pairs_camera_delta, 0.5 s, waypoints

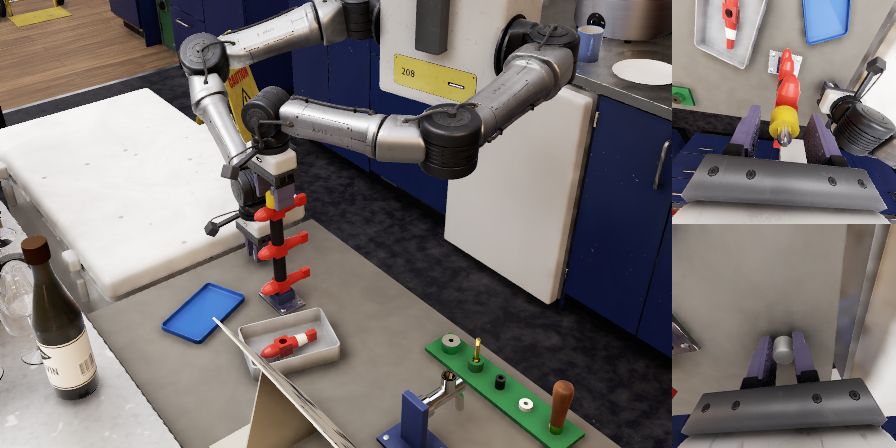R -173 62 1677, 2 83 56, -60 -43 67, 23. L -116 -56 1425, 3 83 56, -60 -43 67, 54. Base. Camera 974, -2 -83 -56

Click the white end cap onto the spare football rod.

R: position x=+7 y=-66 z=-71 grip=-23 | L: position x=+44 y=-35 z=-60 rotation rx=+0.0 ry=+0.0 rz=+0.0
